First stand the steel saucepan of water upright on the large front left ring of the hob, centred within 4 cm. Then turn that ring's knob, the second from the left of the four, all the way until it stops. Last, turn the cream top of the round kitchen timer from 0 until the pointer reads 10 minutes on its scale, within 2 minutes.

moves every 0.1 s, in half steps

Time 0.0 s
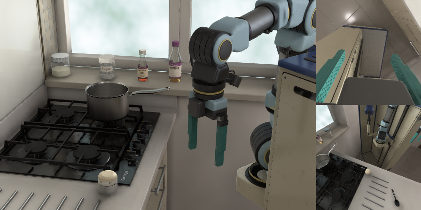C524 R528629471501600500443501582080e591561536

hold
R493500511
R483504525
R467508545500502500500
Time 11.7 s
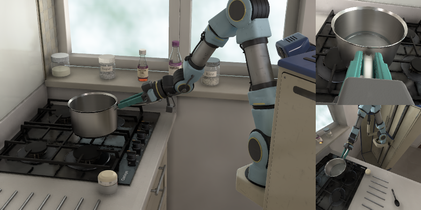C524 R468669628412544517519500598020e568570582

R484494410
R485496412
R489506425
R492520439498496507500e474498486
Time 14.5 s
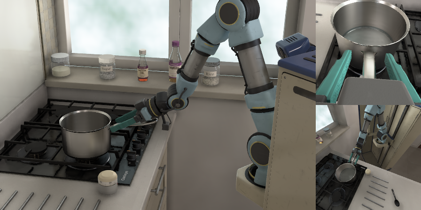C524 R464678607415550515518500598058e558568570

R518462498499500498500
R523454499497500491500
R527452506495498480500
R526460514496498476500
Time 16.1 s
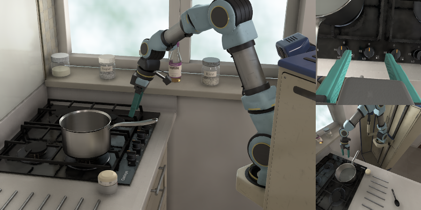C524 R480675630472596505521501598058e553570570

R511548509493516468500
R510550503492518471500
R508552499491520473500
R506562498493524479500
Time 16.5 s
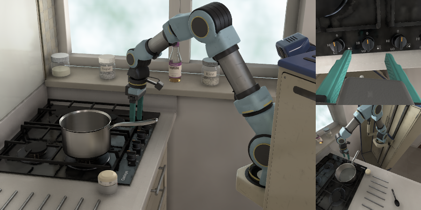C524 R482688631496600501536501593058e540577574

R504574499496530489500
R502574499499526496500
R500568500500514500500
R500556500500506500500
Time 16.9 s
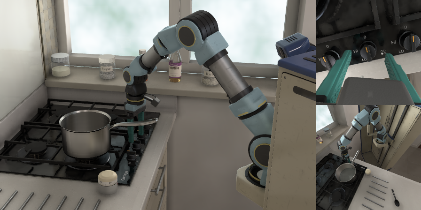C524 R482704631500600500550500587058e531584577

R502540499
R502522499
R500506500
hold
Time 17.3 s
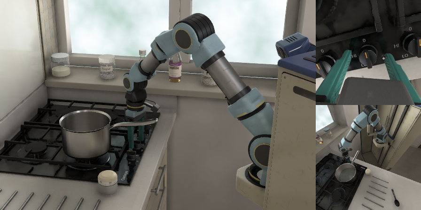C524 R482709631500600500551500586058e528587579

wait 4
R502500499
hold
hold
R502500499500500500484
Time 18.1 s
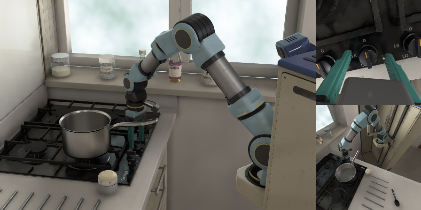C524 R482709631500600500550500586058e528587579

hold
R502498499500500500460
R502498499501500502460
R502498499501500502464
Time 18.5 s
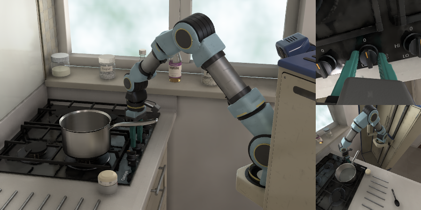C524 R482709631499600500550500586032e529587579

hold
R503498501500498500500
R503498501500484500500
R503498501500464500500
R503498501500436500500
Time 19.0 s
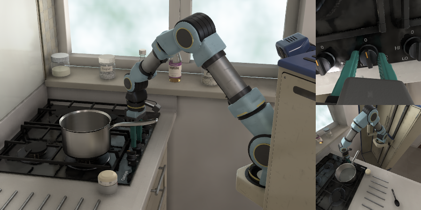C524 R482709631499600500539500592032e530586580

R503498501500414500500
R503498501500402500500
R503498501500396500500
R503498501500394500500
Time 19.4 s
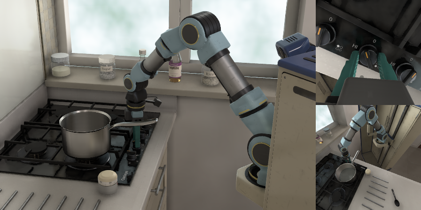C524 R482709630500600500471500596032e534586585

R503498503502392499500
R503498503502392499500
R503498503502392499500
R503498503502392499500
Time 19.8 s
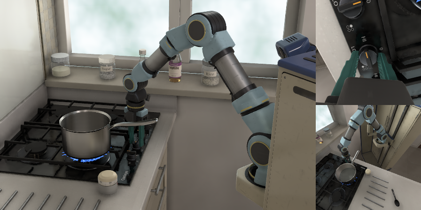C524 R482709630500600500411500545032e539586592

R503498503500394500500
R503498503500402500500
R503498503502410499500
R503498503502422499500
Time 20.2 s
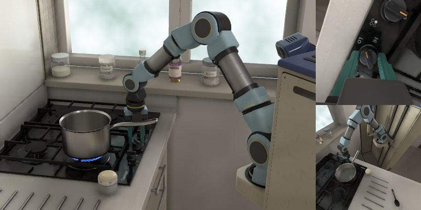C524 R482709630500600500404500473032e544587597

R503498503500436500500
R503498503500450500500
R503498503500462500500
R503498503500470500500
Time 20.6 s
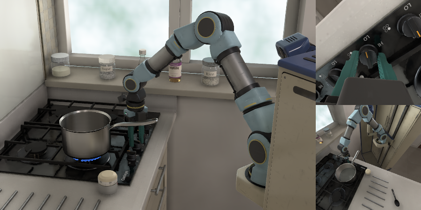C524 R482709630500600500421500438032e546589601

R503498503500476500500
R505498502500486500500
R505498502502494499500
hold
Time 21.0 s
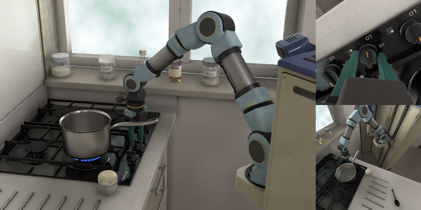C524 R482709630500600500428500430032e547589601

hold
R502498499500500500500
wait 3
R502498499500500500514
hold
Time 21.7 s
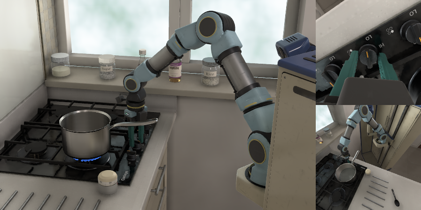C524 R482709630500600500428500430039e547589601

hold
hold
R500492500
R503476501
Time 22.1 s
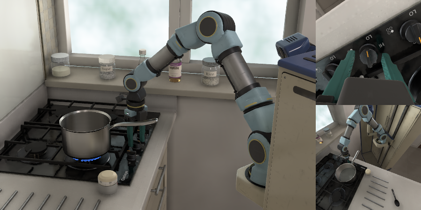C524 R482708630500600500428500430046e547589601

R505452502500500500534
R503424501
R502404499502506499500
R501392497500522500500
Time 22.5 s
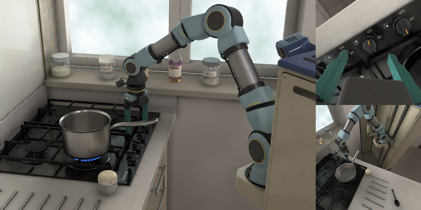C524 R483690631500600501426500433073e552582596

R501390496500536500500
R499390490499546498500
R493400473500550500500
R484416446500552500500
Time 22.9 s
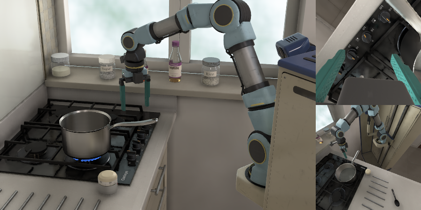C524 R481668627500600500407500463080e556575586

R476440424500552500500
R470468407498552501500
R470488398498552501500
R466496395500552500500
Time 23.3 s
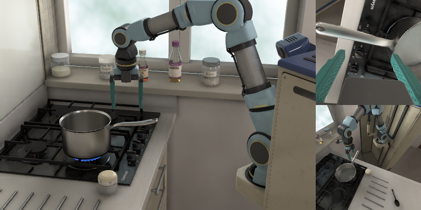C524 R475662606500600500400500502080e555571574

R466502395500552500500
R467510397500552500500
R468522401498552501500
R471540408498552501500
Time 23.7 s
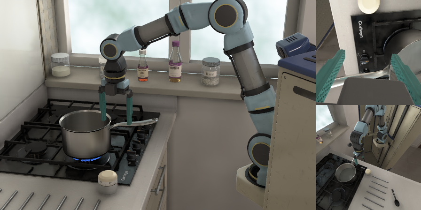C524 R468665584500600500408500540080e551570566

R475560420500552500500
R477576434500550500500
R484584446498542501500
R488578460498528501500
